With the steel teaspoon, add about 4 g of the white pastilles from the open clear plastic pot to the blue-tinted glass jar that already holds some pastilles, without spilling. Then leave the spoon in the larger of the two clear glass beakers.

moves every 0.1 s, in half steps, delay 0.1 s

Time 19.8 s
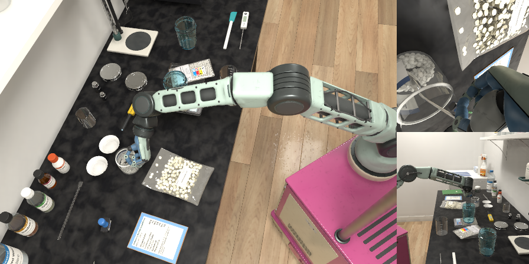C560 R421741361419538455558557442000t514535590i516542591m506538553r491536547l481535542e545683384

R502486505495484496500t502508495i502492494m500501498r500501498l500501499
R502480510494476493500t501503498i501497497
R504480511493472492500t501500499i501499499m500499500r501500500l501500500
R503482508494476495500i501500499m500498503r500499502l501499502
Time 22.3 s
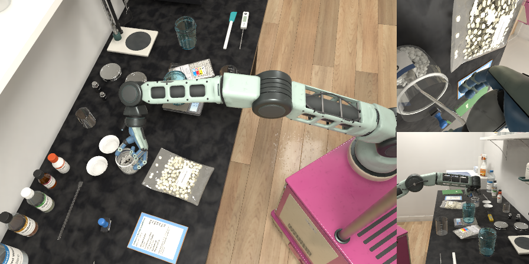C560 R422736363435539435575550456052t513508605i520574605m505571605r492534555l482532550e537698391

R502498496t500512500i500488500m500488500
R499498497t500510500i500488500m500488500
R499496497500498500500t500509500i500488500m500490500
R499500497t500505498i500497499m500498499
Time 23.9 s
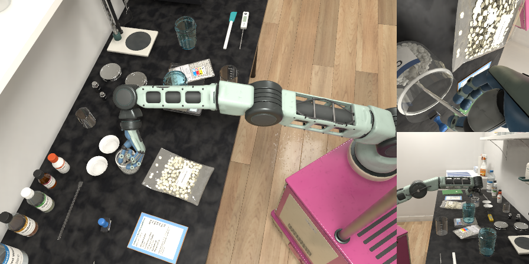C560 R420738361440542432578547459016t513525604i520554605m505554605r492534555l482533550e532709391

hold
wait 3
R504494500
hold
hold
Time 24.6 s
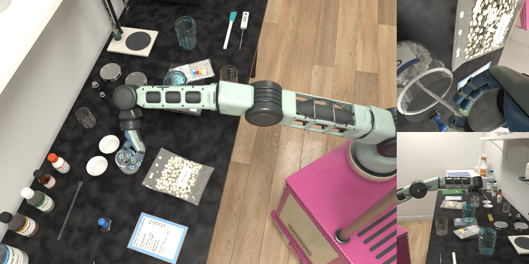C560 R420738360440542432578547459016t513525604i520554605m505554605r492534555l482533550e532708391

hold
R504496502494496504500t500504500i500495500m500496500
R503496503490492507500
Rt500504500i500495500m500496500
R503496499497498501500t500504500i500495500m500495500
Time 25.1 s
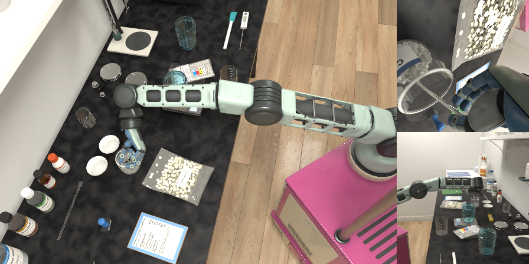C560 R420738361441538429579547460009t513528604i520550605m505550605r492534555l482533550e531710393

Rt500504500i500495500
Rt500504500i500494500m500495500
Rt500504500m500495500
Rt500504498i499496498m500498499
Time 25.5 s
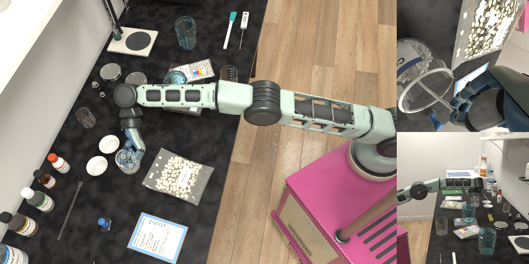C560 R420738361441537428579547460001t513532605i521545606m505545605r492534555l482533550e531711393

Rt502516493i497492496m499494496r500500498l500500498
Rt503526486i496488493m499490493
Rt504528485i496486493m499488493r500500497l501500498
Ri496485493l501501498
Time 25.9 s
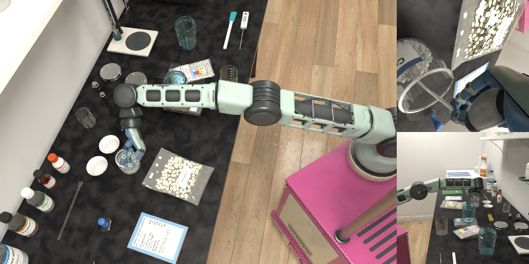C560 R420738361441537428579547460000t513534603i520544605m505544604r492534553l482533548e531711393

Rt504526486r500500498
Rr500500498l500500498
Rr500500498l500500498
hold
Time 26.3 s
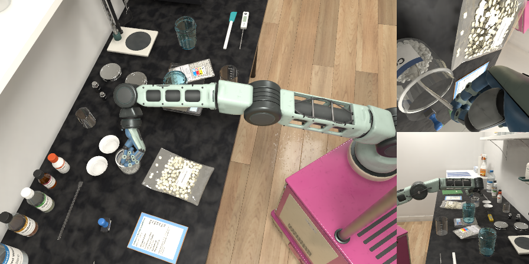C560 R420738361441537428579547460000t513535603i519544605m506544604r492534551l482534546e531711393

Rr500500498l500500498
hold
hold
Rr500501499l500501499
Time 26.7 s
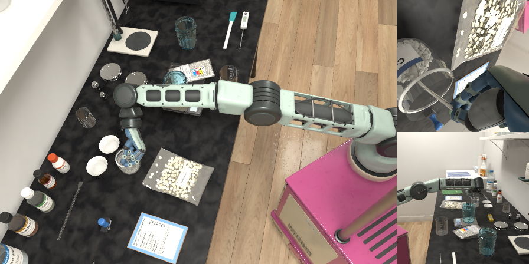C560 R420738361441537428579547460000t513535603i519544605m506544604r492534549l482534544e531711393

hold
hold
hold
Rr499501499l500501499
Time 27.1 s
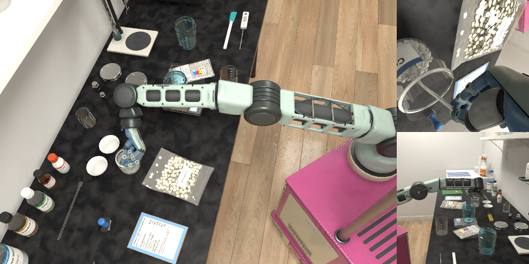C560 R420738361441537428579547460000t513535603i519544605m506544604r492535548l482534543e531711393

hold
R503496499499504502500
R503498497498506504500
R507496499498510508500
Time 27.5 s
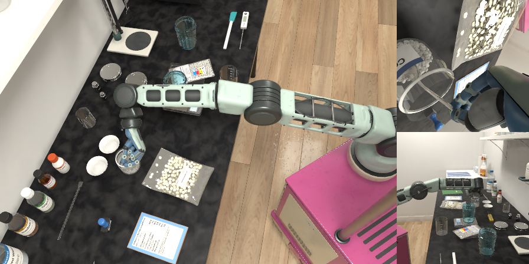C560 R420738361440536429578547458000t513535603i519543605m506544604r491535547l482535542e533707393

R507498499498516510500
R510496498497518512500
R509498500497520512500
R509498500497520512500
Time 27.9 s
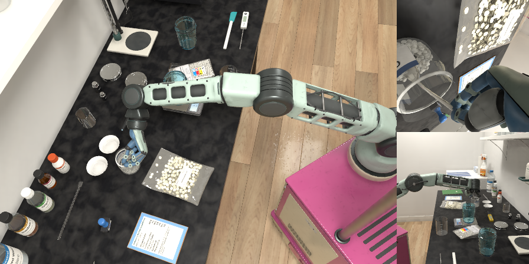C560 R421738361429529436568552448000t513535603i519543605m506544604r491535547l482535542e540691392

R510498498497520512500
R508498497498522514500
R507498499498522514500
R508498497497520512500
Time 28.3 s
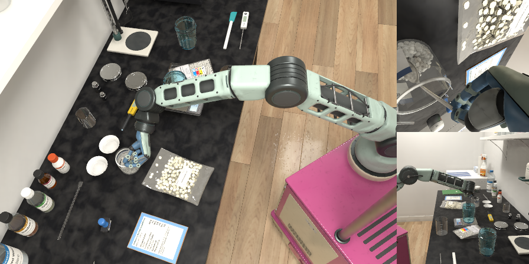C560 R422738361417520447554556437000t513535603i519543605m506544604r491535547l482535542e547681391

R508498497497520512500
R508498497497520512500e523470493
R508498497499520513500
R507498494505516513500
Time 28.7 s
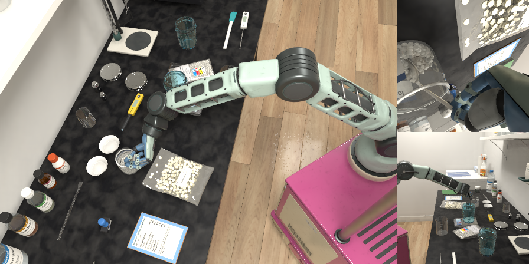C560 R422738361409510460538558428000t513535603i519544605m506544604r491535547l481535542e552674390

R507498494512510512500
R508500493518506513500
R509498491523502513500
R507496490527500513500
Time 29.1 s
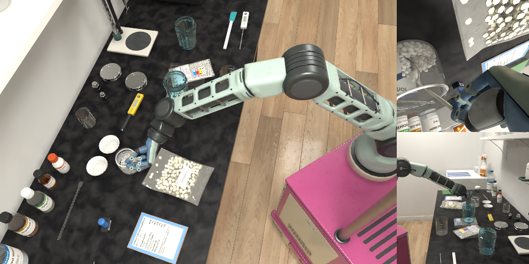C560 R423738360406504467527568432000t513535603i519544605m506544604r491535547l481535542e555670387

R508496488528500511500
R508496486526500510500
R508494488524500511500
R508496486524500511500t503525487r500501500
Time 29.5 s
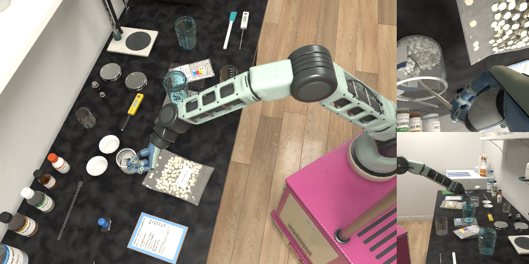C560 R424738357405503468520583447000t513535603i519544606m506543604r491535547l481535542e558667383

R508496486526500510500
R510496483528500511500
R511498481529500513500
R511500481531500514500
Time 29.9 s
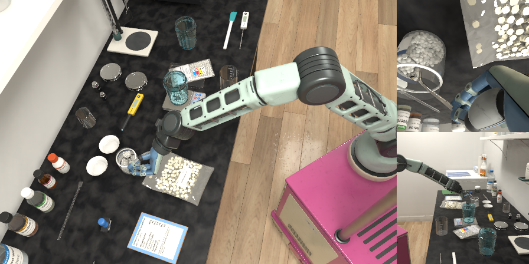C560 R426738354405501468512593465000t513534603i519544605m506543604r491536547l482535542e561664378

R511502481532500512500e513490473
R508498486532502512500e512492475
R508498488527500513500e509494484
R506496492522500510500e505496494
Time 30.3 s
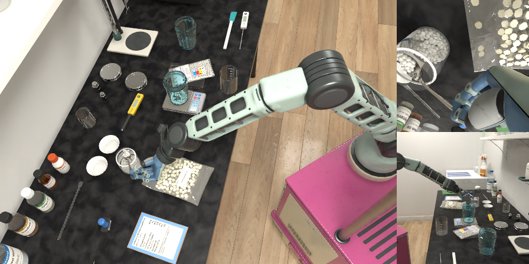C560 R427738351405498468502599487000t513534603i519544606m506543604r491536547l482535542e563662374

R505496494515500505500
R505498498507500503500
R503498499
hold
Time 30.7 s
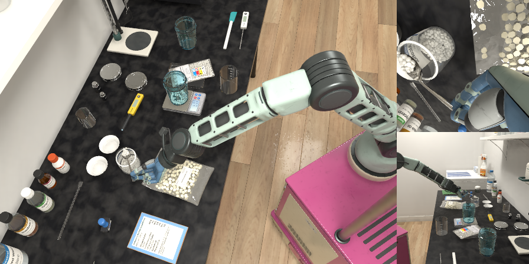C560 R428738350405497468498600496000t513534603i519544606m506543604r491536547l482535542e564662375

hold
hold
hold
hold
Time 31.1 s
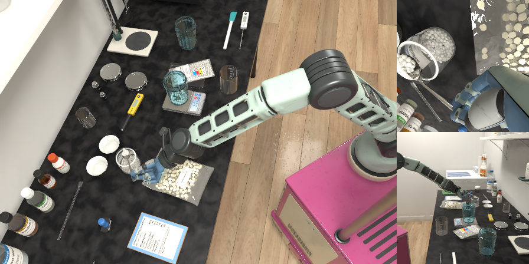C560 R428738350405497468498600496000t513534603i519544606m506543604r491536547l482535542e564662374

hold
hold
R503496499504500500500
R501494498512500499500
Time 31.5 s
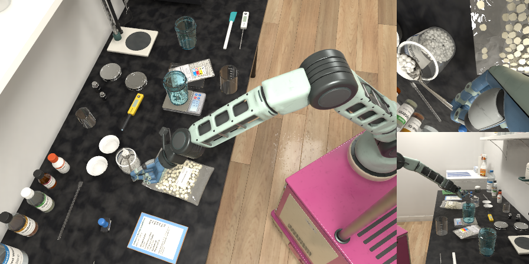C560 R428738350405497468498600497000t513534603i519544606m506543604r491536547l482535542e564662374

R502490496519498498500
R502488496523496497500
R503484495528496497500
R503482497531498499500
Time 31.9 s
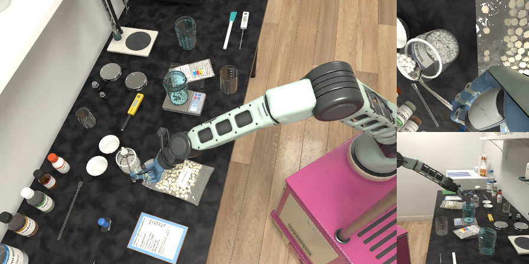C560 R428737349406504466500599512000t513534603i519544606m506543604r491536547l482535542e566663359

R504476502530498503500
R504470506526500505500
R508466517520500505500t502525487
R514468526512500503500
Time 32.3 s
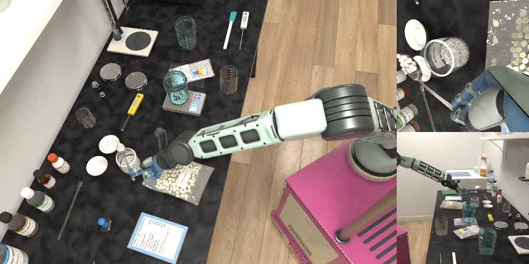C560 R428733350406510466498595532000t513534603i519544606m506543604r491536547l482535542e570663349

R525476547505502503500
R536484556502504501500
R542488566500504500500
R547494566498502499500
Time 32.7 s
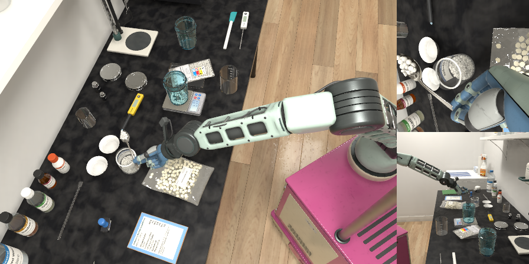C560 R434728361406510468498593536000t513534603i519544605m506543604r491536547l482535542e575657356

R547496570498504499500
R546496567
R548496568500502500500
R547496570498502499500
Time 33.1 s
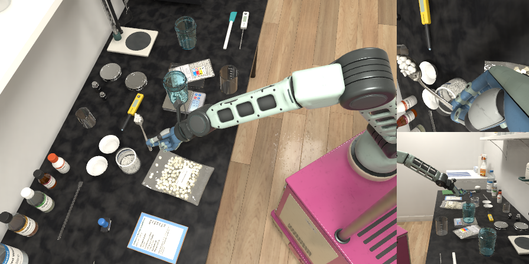C560 R443728376405510470499594535000t513534603i519544605m506543604r491536547l482535542e582649371

R547496570498502499500
R547496570501502498500
R548496568501504498500
R545498565498504499500
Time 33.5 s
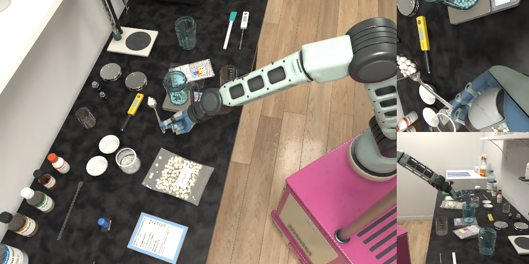C560 R453727391405510472500594535000t513534603i519544605m506543604r491536547l482535542e589645384

R547498570
R545496569498502499500
R542496561e529490529
R536498552500502500500e524492520
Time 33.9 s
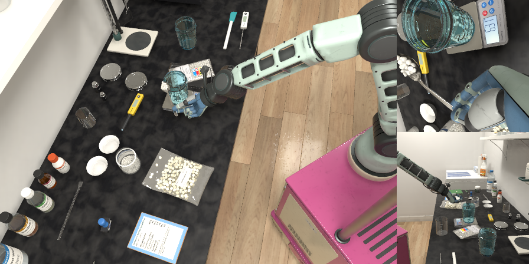C560 R463727407404510474501594533000t513534603i519544605m506543604r491536547l482535542e596642394

R526498538e517494515
R518496524e511496509
R508498510e505498504
R504498502
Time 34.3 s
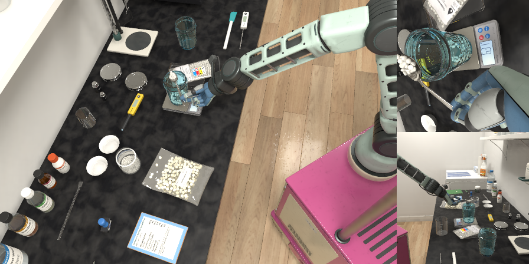C560 R468727414404510474501594533000t513534603i519544605m506543604r491536547l482535542e599641397

hold
hold
hold
hold
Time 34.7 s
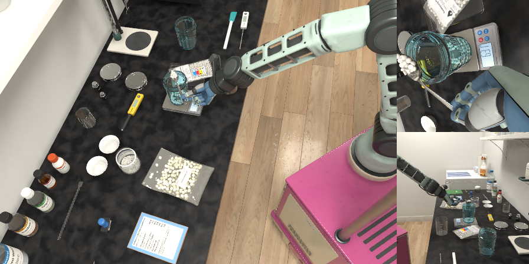C560 R468727414404510474501594533000t513534603i519544605m506543604r491536547l482535542e599641397

R501498498
R499500497
hold
hold
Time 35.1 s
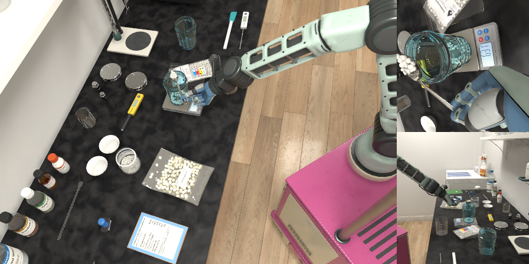C560 R467727414404510474501594533000t513534603i519544605m506543604r491536547l482535542e598641397

hold
R501496498496500498500
R502494496490500498500
R502490496483500494500
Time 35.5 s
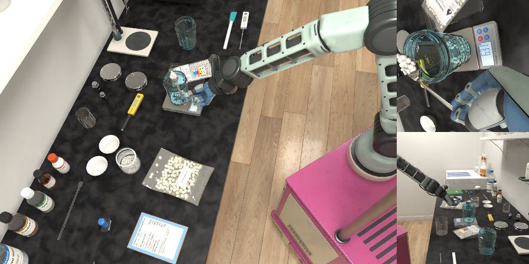C560 R467727414404510474502595530000t513534603i519544605m506543604r491536547l482535542e598641396

R502488496476500491500
R502486496470500488500
R502488501466502489500
R499486502466500489500
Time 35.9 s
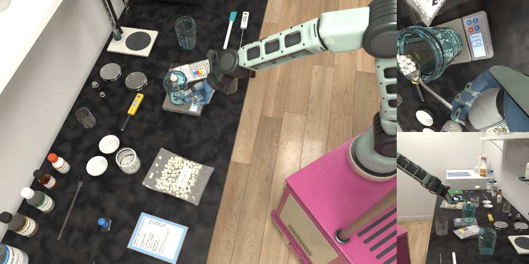C560 R468725414405512472511599508000t513534603i519544605m506543604r491536547l482535542e597642394

R498486504466500489500
R498482504466500489500
R499482506466500489500
R498482508466500489500
